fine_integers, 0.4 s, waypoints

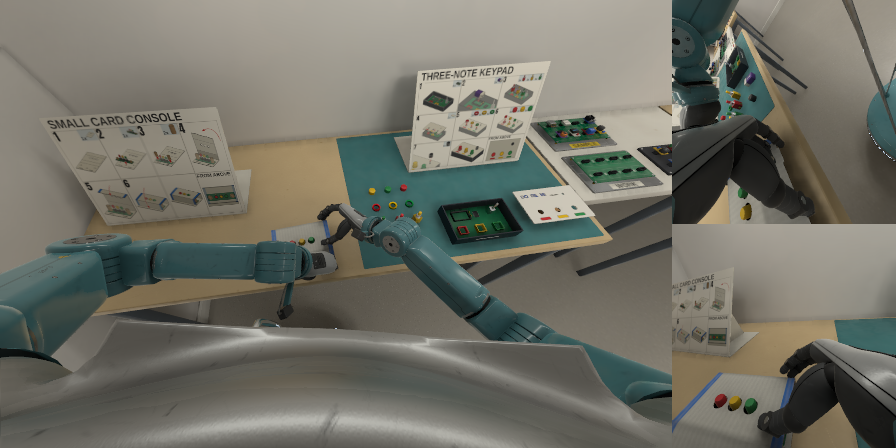R 419 52 61, -13 75 -64, 98 17 0, 64, tips 16 8 124, 21 85 125, 4 88 125. L 307 70 29, 14 29 -95, -40 89 21, 55, tips 15 1 125, 16 -94 125, 6 -44 75. Base. Camera 117 3 601, 51 3 -86, 5 -100 0
41944,5238,6069,-15309,-18213,-7076,6399,1564,760,12430,2079,8527,12535,406,8792,12515,30651,7017,2909,-5737,28629,3808,5530,1539,116,12477,1616,-9442,12502,631,-4385,7484,0,0,0

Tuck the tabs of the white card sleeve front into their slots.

41891,5229,6008,-15325,-18211,-7074,6158,1521,776,12430,2074,8550,12534,406,8302,12426,28707,6394,4856,-5564,28707,3801,5561,1545,113,12480,1533,-9556,12552,633,-4376,7485,7,21,4
